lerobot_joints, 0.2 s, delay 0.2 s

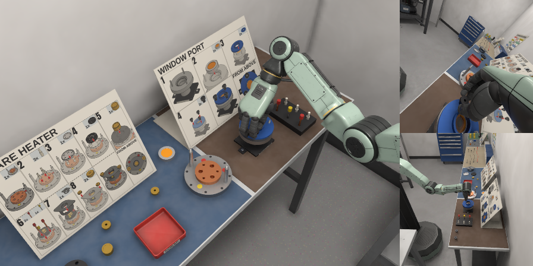R joints -1 43 64 39 -112 -91, 669 126 993, 0 0 -100, -27 96 0, 20, tips 21 35 149, 31 75 150, 8 74 149, -13 51 67. Torso joints 716. Camera 90 686 1899, 55 -34 -76, -53 -85 0
{"j1.pos": -1.1, "j2.pos": 42.8, "j3.pos": 64.4, "j4.pos": 39.0, "j5.pos": -112.3, "j6.pos": -91.0, "grip.pos": 18, "thumb_x.pos": 20.6, "thumb_y.pos": 35.2, "thumb_z.pos": 148.7, "index_x.pos": 30.8, "index_y.pos": 74.7, "index_z.pos": 149.6, "middle_x.pos": 8.4, "middle_y.pos": 74.3, "middle_z.pos": 149.5, "ring_x.pos": -13.5, "ring_y.pos": 51.2, "ring_z.pos": 67.0, "t1.pos": 715.8}

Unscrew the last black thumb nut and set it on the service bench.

{"j1.pos": -0.4, "j2.pos": 38.4, "j3.pos": 72.7, "j4.pos": 39.2, "j5.pos": -108.0, "j6.pos": -79.1, "grip.pos": 25, "thumb_x.pos": 20.2, "thumb_y.pos": 30.1, "thumb_z.pos": 148.5, "index_x.pos": 30.9, "index_y.pos": 80.4, "index_z.pos": 149.6, "middle_x.pos": 8.4, "middle_y.pos": 79.9, "middle_z.pos": 149.4, "ring_x.pos": -13.5, "ring_y.pos": 50.3, "ring_z.pos": 69.4, "t1.pos": 715.7}
